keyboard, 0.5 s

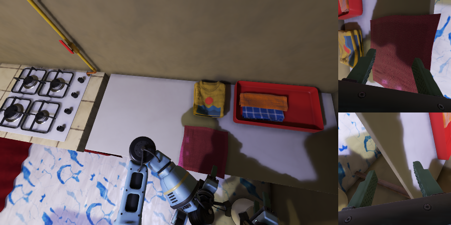R 309 790 -115, 34 66 66, 32 -75 58, 60. L 115 793 -9, 34 67 66, -32 74 -59, 60. Base. Camera 898, -10 93 35, 99 11 0

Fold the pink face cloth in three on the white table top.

B -21 -7 1.8
